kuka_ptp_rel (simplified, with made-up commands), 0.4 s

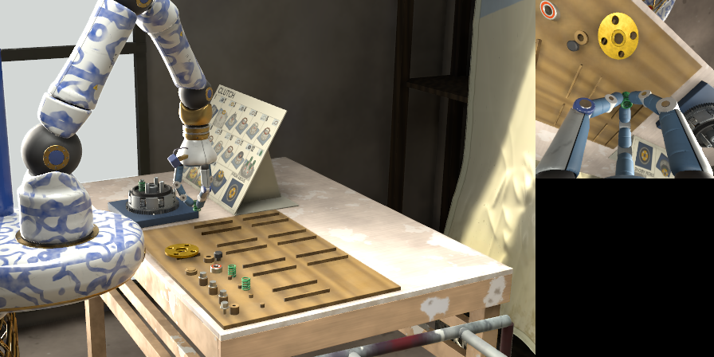R joints -11 24 29 122 -19 38 -56, 365 223 112, 0 0 -100, -34 94 0, 12, tips 0 -12 146, 13 8 146, -14 8 147. Torso joints 531. Base. Camera 144 -1590 708, 20 94 -29, 98 -21 1

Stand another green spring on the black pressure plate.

PTP_REL {A1 -12.33, A2 4.88, A3 1.63, A4 -10.35, A5 -1.94, A6 6.73, A7 8.47}
GRIP(0.0)
